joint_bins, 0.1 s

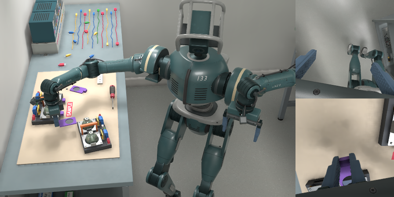R joints 59 68 -42 76 -106 105 45, 458 -525 99, 0 0 -100, -69 -72 0, 19. L joints -13 128 36 104 131 -97 33, 365 316 323, 0 0 -100, 0 -100 0, 110. Torso joints 366. Base. Camera 1486 542 1339, -69 -38 -61, -48 88 -1

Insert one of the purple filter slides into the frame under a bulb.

122 128 127 128 128 121 128 27 128 128 128 128 128 128 128 255 128 128 128 128
